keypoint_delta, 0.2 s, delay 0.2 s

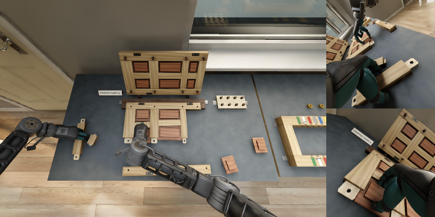R -119 753 143, -1 100 2, 0 -2 100, 43, tips 15 13 124, 24 72 126, 7 72 125, -10 43 56. L -458 767 126, -1 100 1, -100 -1 -3, 51, tips 15 -14 124, 24 -79 125, 6 -80 125, -10 -40 66. Base. Head 0 69. Camera 785, 0 93 36, 100 0 0

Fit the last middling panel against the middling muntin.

R500499521499500516499500486t501515498i500493498m499495498r500500500 L500500499495500501504500501t500500500i500500500m500500500r500500500 B500500500 E500500
